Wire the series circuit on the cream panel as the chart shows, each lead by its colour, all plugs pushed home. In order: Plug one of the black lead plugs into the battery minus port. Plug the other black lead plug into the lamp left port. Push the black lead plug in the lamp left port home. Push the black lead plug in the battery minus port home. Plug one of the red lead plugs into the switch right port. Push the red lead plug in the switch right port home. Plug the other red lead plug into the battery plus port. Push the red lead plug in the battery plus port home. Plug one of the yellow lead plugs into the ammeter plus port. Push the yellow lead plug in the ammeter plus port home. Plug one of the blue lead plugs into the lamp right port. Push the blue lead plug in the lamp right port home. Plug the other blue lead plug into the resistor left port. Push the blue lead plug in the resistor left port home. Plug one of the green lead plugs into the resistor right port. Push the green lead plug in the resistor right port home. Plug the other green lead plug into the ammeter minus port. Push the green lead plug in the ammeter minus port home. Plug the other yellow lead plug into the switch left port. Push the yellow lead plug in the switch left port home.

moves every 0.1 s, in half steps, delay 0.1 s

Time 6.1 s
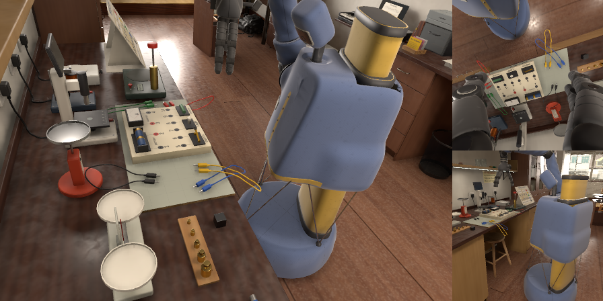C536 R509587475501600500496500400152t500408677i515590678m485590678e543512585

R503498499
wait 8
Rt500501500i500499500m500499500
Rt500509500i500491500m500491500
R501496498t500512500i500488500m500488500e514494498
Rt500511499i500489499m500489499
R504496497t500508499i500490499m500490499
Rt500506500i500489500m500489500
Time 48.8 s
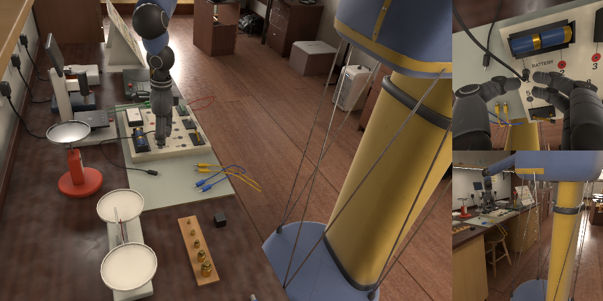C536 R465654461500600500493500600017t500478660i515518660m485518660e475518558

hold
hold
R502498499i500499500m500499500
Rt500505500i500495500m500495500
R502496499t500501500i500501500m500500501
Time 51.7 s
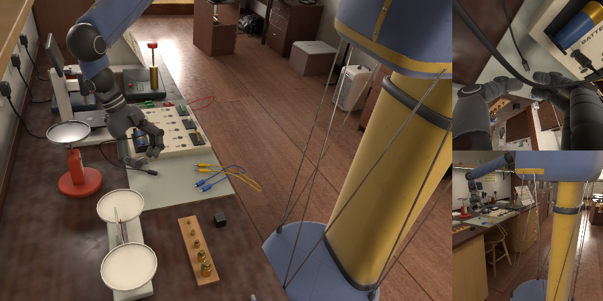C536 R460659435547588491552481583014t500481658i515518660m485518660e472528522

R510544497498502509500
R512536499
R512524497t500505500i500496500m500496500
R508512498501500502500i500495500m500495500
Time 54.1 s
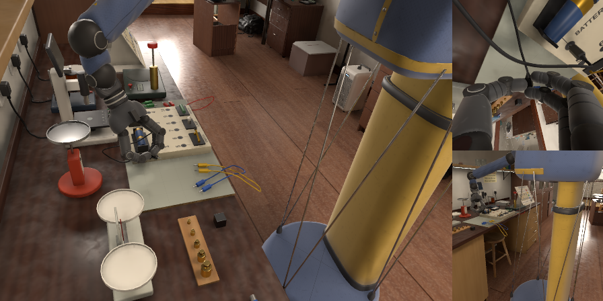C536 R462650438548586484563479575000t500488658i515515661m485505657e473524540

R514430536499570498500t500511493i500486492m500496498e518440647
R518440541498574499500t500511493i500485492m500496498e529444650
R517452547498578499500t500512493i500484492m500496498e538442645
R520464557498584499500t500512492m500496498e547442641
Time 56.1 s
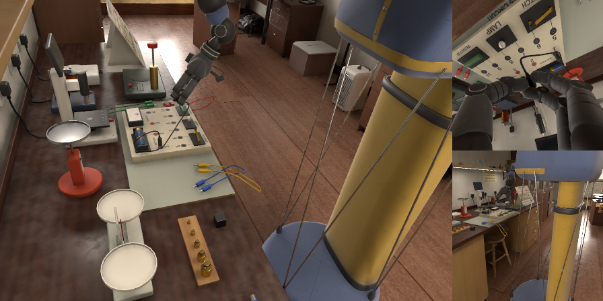C536 R475635491451587493475478406000t500490659i515514662m485501657e494518597

R503524518505542482500
R498522507501532460500
R496522499499524442500
R495520495494518433500
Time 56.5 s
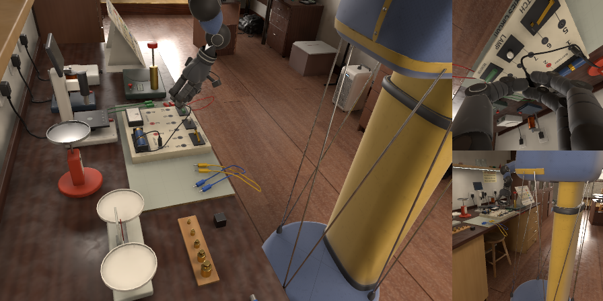C536 R475641494467594505447486416000t500490659i515514662m485501657e490518590

R493518491488514428500
R492516492482512428500e503502503
R492516492478510427500
R492516492476510428500
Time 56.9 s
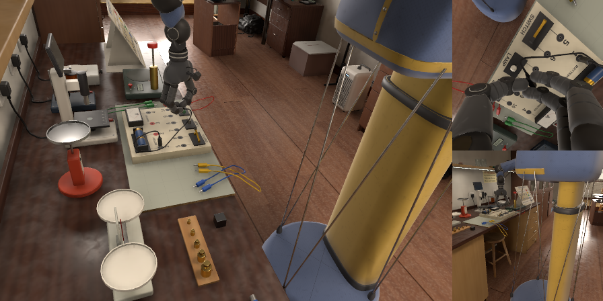C536 R475645493516599497437508423000t500490659i515513662m485501657e490519590

R495518489474512428500
R496520487472512429500
R498524486472512437500e474546422
R500530485476512451500e468530413
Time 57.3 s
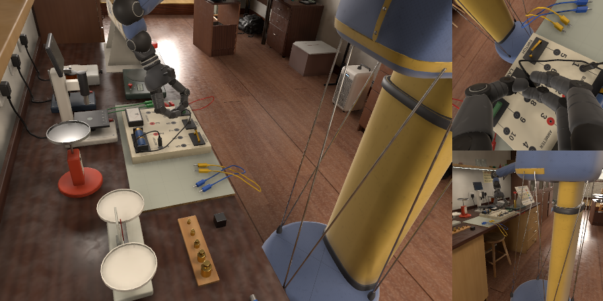C536 R475649491560576478439526425000t500490659i515513662m485501657e487528579

R497522488483508469500t500514491i500483491m500495497e471514427
R500510494t500512492i500484492m500496498
Rt500509494i500487493m500499499
Rt500507496i500488495m500501500
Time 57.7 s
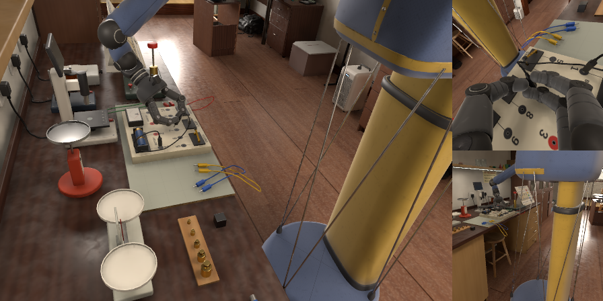C536 R475653489572561467441530425000t500490659i515513662m485501657e484530571

hold
Rt500508494i500487493m500498499
Rt500507495i500488494m500499500
R502500501t500508494i500487493m500498499
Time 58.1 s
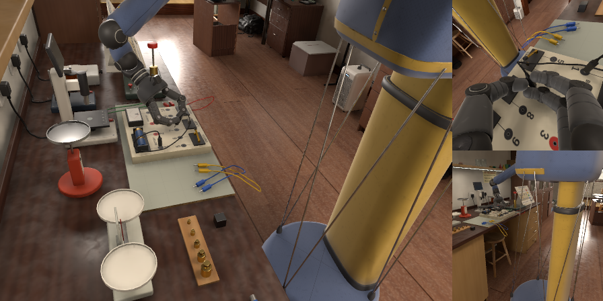C536 R475653489572561467441530425000t500490659i515513662m485502657e483530571

R504502505t500508495i500488494m500499500e493496490
R504504507t500509494i500487493m500498499e490488488
R502504501t500511492i500485492m500497498e489490484
R502504499m500496498e491494484
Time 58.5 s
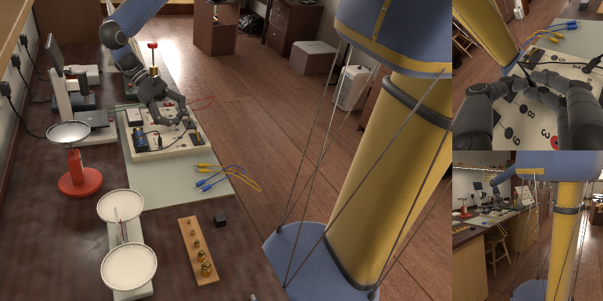C536 R475654490572561468441530425000t500490659i515513662m485502657e482528570

R501504498e491494484
R502502499t500509494i500487493m500498499e489492484
Rt500507495i500488494m500501500e491494484
R502500499
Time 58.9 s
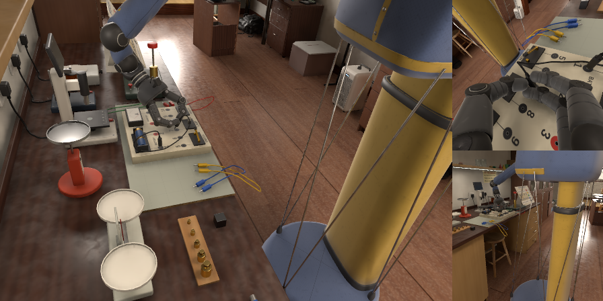C536 R475656490572561468441530425000t500490659i515513662m485502657e481526569

R500502500t500508495m500500499
R498500499t500510494i500487493m500498499e493498483
R496500499503500503500t500512492i500486492m500497498
R492500500504500507500t500513491i500484491m500495497
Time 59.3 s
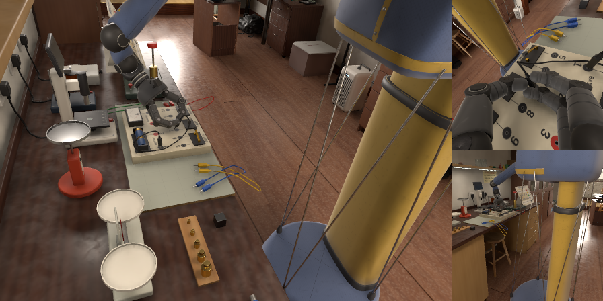C536 R475656490572562468441530425000t500489659i515513662m485502657e481525568

R490500501505502511500t500515489i500483490m500494496
R492502500506502513500t500516488i500482489m500494496
R498506501506500515500m500494496
R500508500505500511500
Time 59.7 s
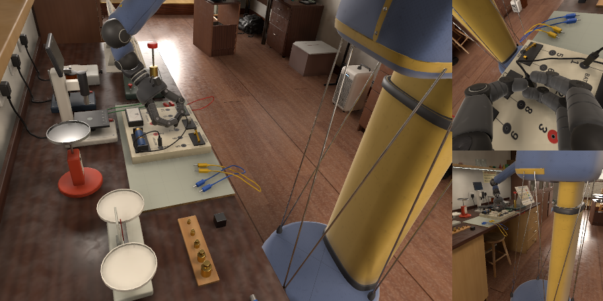C536 R473656490567568470438528426000t500489659i515513662m485501657e482524572

R498506501i500482490
hold
hold
hold
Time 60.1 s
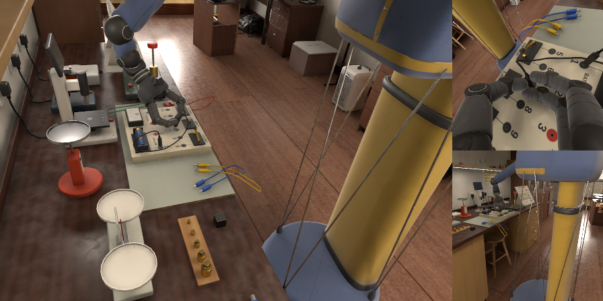C536 R473656489565570471438527426000t500489659i515513662m485501657e482523573

hold
R501502502
R502488499
R503474497
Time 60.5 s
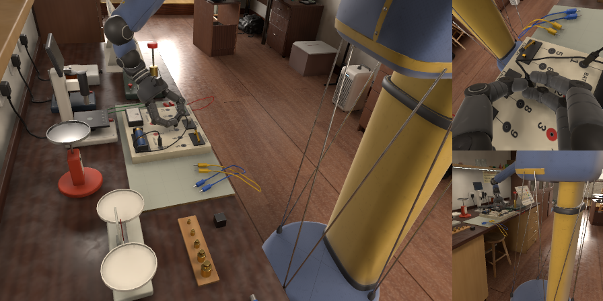C536 R473656490565570471438527427000t500489659i515513662m485501657e482523574

R505474495t500515490i500483491m500495497
R505484496t500512493i500486493m500498499
Rt500508495i500489495m500501500
hold
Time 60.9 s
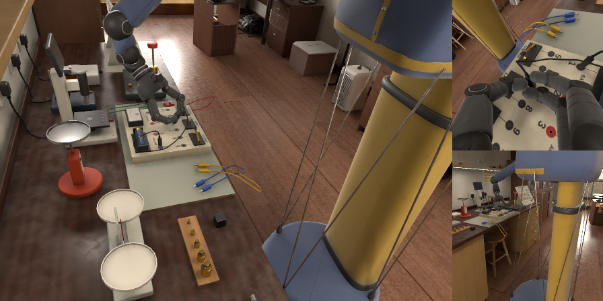C536 R473653489564571471437527427000t500489659i515513662m485501657e483521575

R502494499501500502500
R501470498505496511500t500507495i500490495
R498446494513492525500m500501500
R482444488522486548500e493428519
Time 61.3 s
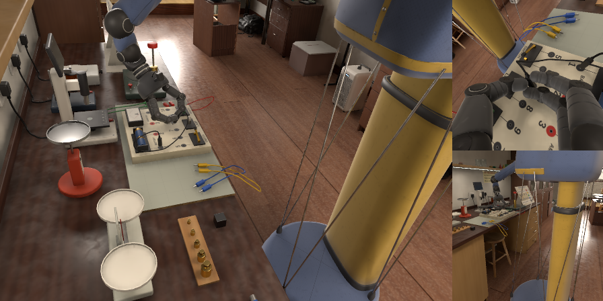C536 R473649489561575474437525426000t500489659i515513662m485502657e483516579

R466462480526480565500m500499500e485426498
R456480477527478574500t500509494i500488494
R457496479523478577500i500488493m500498499e483458476
R467514484518480574500t500511493i500487493m500497499e484472471
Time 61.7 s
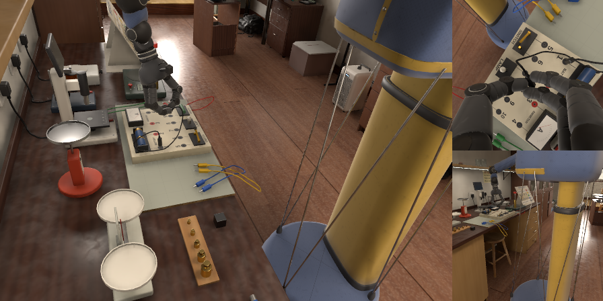C536 R464644487523597495440510421000t500489659i515513662m485502657e480503577

R483530490515482570500t500512492i500486492m500497498e486494473
R496544495512484565500i500485492m500496498e489518474
R505548496508484560500m500497498e497544480
R508548500506486550500e503556489
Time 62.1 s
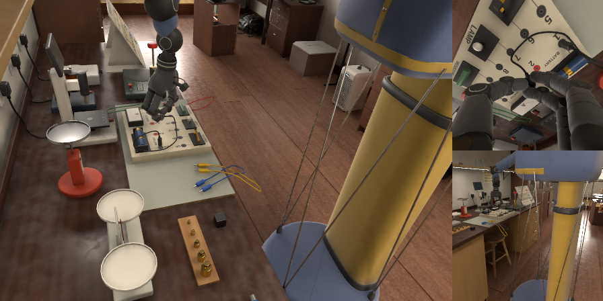C536 R459650485476597504451492413000t500489659i515513662m485501657e478505571

R509546502502490537500e511558501
R506540500500494523500t500507496i500491496m500498499e515556510
R506524500501498512500t500501500i500498500m500499500e511540511
Rt500499500i500501500m500501500
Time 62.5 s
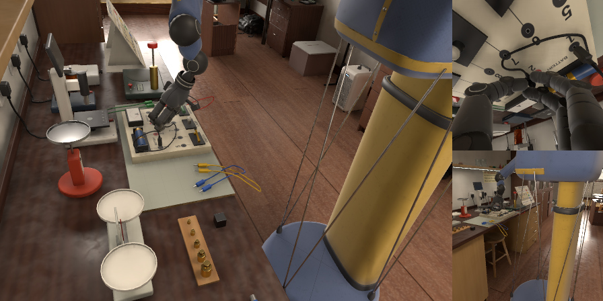C536 R459659485455589504459483410000t500489659i515513662m485501657e479515571

Rt500497500i500502500m500503500
R501498498500500500500t500496500i500503499m500504500
Rt500494500i500505499m500510501
R502498499t500491500i500506498m500513502
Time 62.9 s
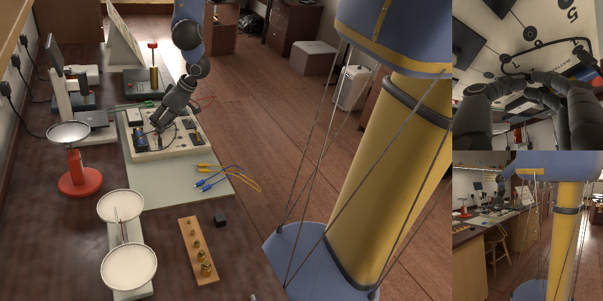C536 R459659485454589504460483410002t500486660i515516662m485505657e480516571

Rt500495499i500503498m500511502
Rt500498499i500500499
Rt500501499m500503501
R501492498501500502500i500498500
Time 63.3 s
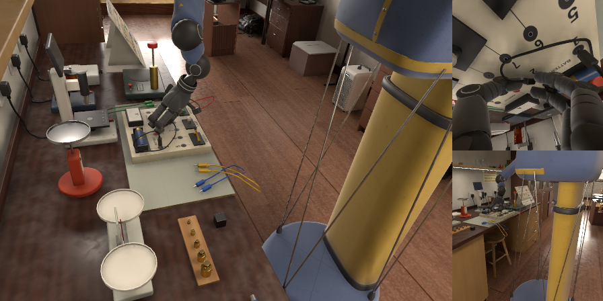C536 R459660485454589504460483410016t500479659i515520660m485516659e480516572

R501476498499500504500
R505462496499502511500
R508458498500506521500m500501500
R510466497500506523500e496506487
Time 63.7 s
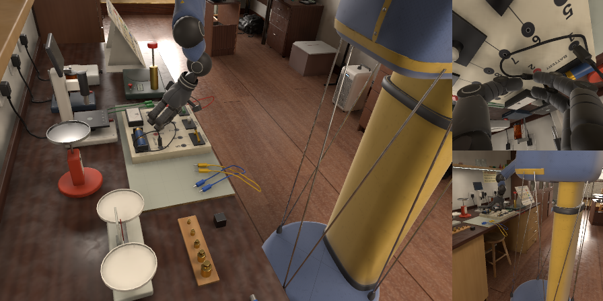C536 R459654485449586503460480411015t500480658i515518660m485517660e480515572

R508480498500504516500
R503492497
hold
hold
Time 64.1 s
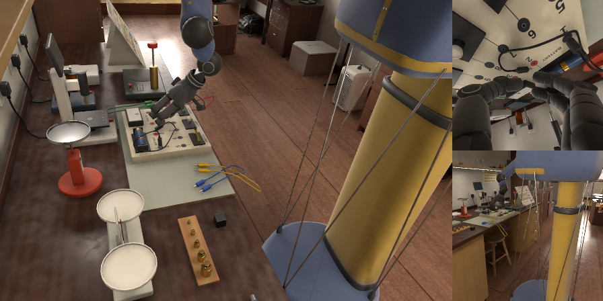C536 R460651485441581505460476412015t500480658i515518660m485518660e479516570

R502500501501484496500
R501504502502466491500e512448553
R497502505502458491500
R497502505502456491500
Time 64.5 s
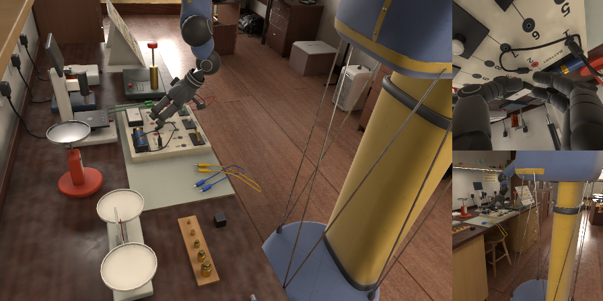C536 R459652485444583498472479406015t500480658i515518660m485518660e481509577

R495504505500450492500e523452562
R495504505498444492500
R495502505495440497500e530464562
R495504505494436500500
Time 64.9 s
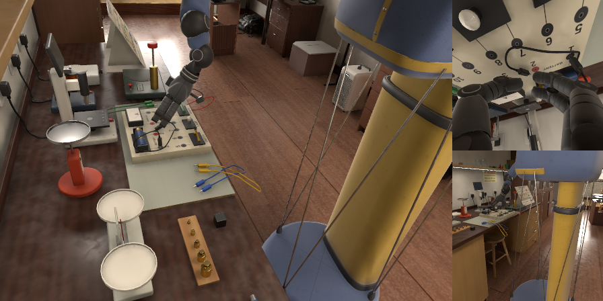C536 R458654486453586480505481402015t500480658i515518660m485518660e485500587

R496508507491432505500
R491510507488430510500e543512567
R493514506487428512500e556542576
R492518502489448511500e550554561
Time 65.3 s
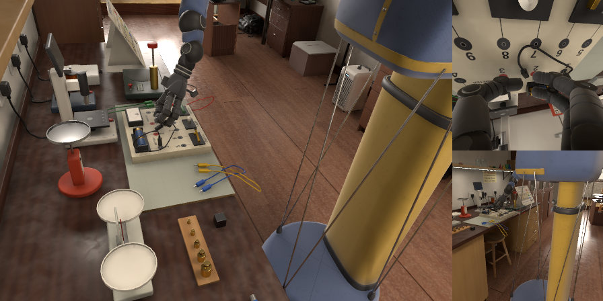C536 R457657487466583456550477417015t500480658i515518660m485518660e493502600

R493524498493476506500t500502500i500498500m500499500e534558534
R496518493t500505500i500495500m500495500e516538512
Ri500495500e508518506
Rt500504500i500495500m500495500
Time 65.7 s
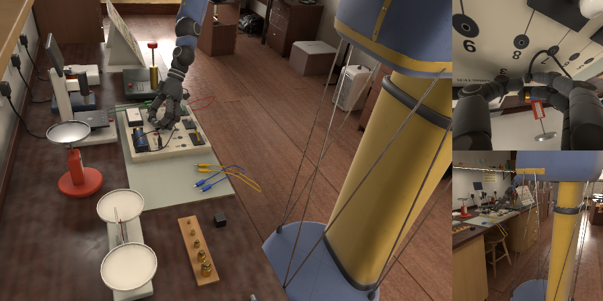C536 R456661486472580448565476428010t500483658i515516660m485516660e497509604

Rt500501500i500499500m500495500
Rt500498500m500495500
Rm500495500
Rt500501499i500498499m500500499
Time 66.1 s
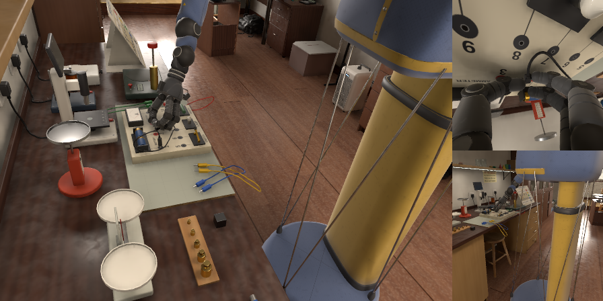C536 R456661486471580448564476428006t500484659i515515661m485510660e497510604

Rt500509496i500492496m500496497
Rt500514492i500487493m500492494
Rt500515491i500486493m500490494
R502492499t500510494i500489495m500496498
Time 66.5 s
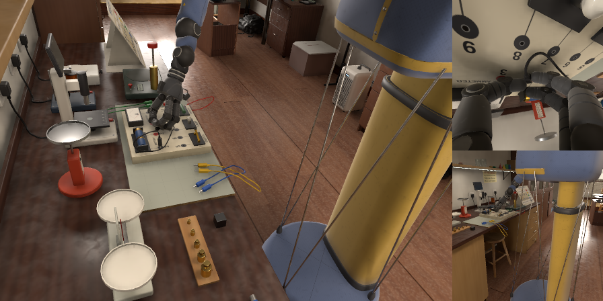C536 R456661486471580448564476427000t500487657i515515660m485504656e497510604

R503484497t500509495m500500501e512506513
R501474498t500506496i500490495m500502502e521510523
R502466499t500505497i500491496m500502502e527508532
R502458499e530508533
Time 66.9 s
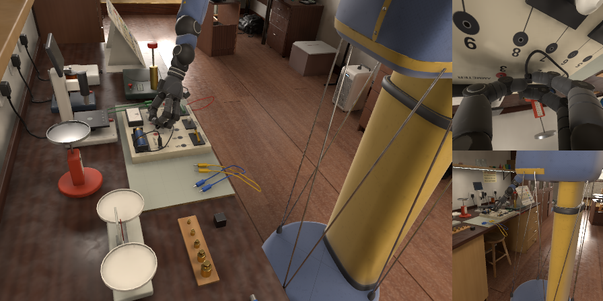C536 R456658486471580448564476427000t500488658i515515660m485503656e501510608

R503454497t500507497i500490496m500500501e532508535
R501464498e524504527
hold
R501494498
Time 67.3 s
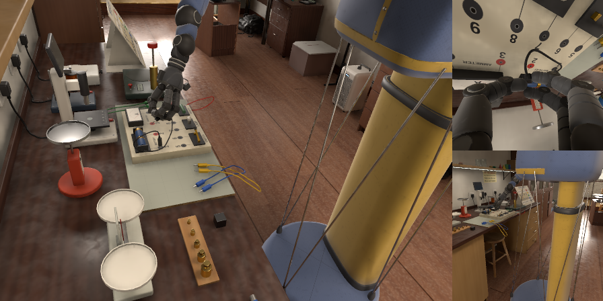C536 R456651486471580448564476427000t500488659i515515661m485503657e505511613

hold
hold
R522490504500506500500
R550480509500516500500
